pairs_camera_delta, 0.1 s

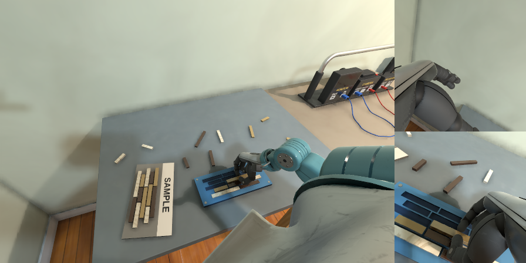R 144 164 625, -28 84 46, -26 -53 81, 2, tips 18 34 106, 19 57 108, 7 45 63. L -341 -136 104, 49 -14 86, 86 28 -44, 96, tips 15 12 123, 21 -106 124, 4 -106 125. Base. Head -41 44. Camera 1429, 0 -71 -70

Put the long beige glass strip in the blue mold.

R: position x=+0 y=+3 z=+4 grip=-2 thumb thumb_x=+0 thumb_y=+5 thumb_z=-3 index index_x=+1 index_y=-5 index_z=-3 middle middle_x=+0 middle_y=+0 middle_z=+1 | base forward=+0 left=+0 turn_left=+0.0 | head pan=+0.1 tilt=+0.0
